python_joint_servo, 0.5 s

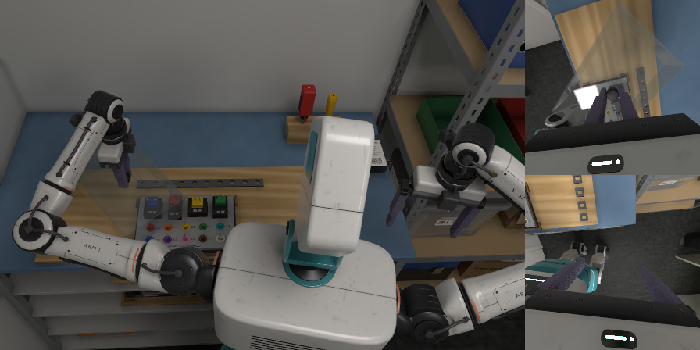R joints 153 57 -98 119 -36 112 -110, 240 -240 1213, 0 0 -100, 0 -100 0, 128. L joints 123 89 -99 104 96 -113 -67, 340 495 1055, 0 1 -100, 99 13 0, 27. Torso joints 359. Base. Camera -352 70 2030, 62 5 -78, 16 -98 7
right.servo_j([2.674, 1.004, -1.705, 2.073, -0.630, 1.950, -1.920])
right.gripper.move(0.128)
left.servo_j([2.155, 1.562, -1.732, 1.822, 1.681, -1.977, -1.161])
left.gripper.move(0.027)
torso.move(0.359)
base.move(0.000, 0.000, 0.000)

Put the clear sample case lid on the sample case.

right.servo_j([2.675, 1.006, -1.705, 2.075, -0.630, 1.950, -1.920])
left.servo_j([2.118, 1.509, -1.706, 1.991, 1.775, -1.925, -0.552])
left.gripper.move(0.000)
